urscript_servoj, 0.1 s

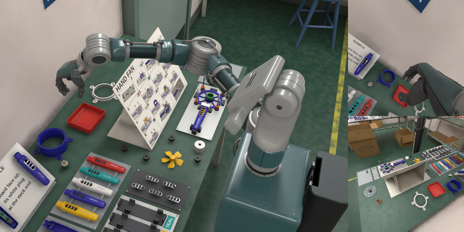R joints 87 48 -79 82 66 -69 36, 684 -233 1057, 0 0 -100, 100 0 0, 36, tips 15 21 125, 24 72 126, 6 72 125, -10 40 66, -22 39 59. Torso joints 711. Base. Camera 79 574 1963, 21 -66 -72, -94 -35 5
servoj([1.5268, 0.8337, -1.3716, 1.4303, 1.1498, -1.1972, 0.6303])
rq_move(159)
set_thumb([0.015, 0.021, 0.125])
set_index([0.024, 0.072, 0.126])
set_middle([0.006, 0.072, 0.125])
set_ring([-0.010, 0.040, 0.066])
set_little([-0.022, 0.039, 0.059])
set_torso([0.711])
set_base([0.000, 0.000, 0.0000])

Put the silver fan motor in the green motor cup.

servoj([1.4413, 0.7984, -1.3906, 1.4325, 1.0699, -1.1269, 0.6993])
rq_move(160)
set_thumb([0.015, 0.022, 0.124])
set_little([-0.021, 0.039, 0.058])
set_base([0.000, 0.000, 0.0001])
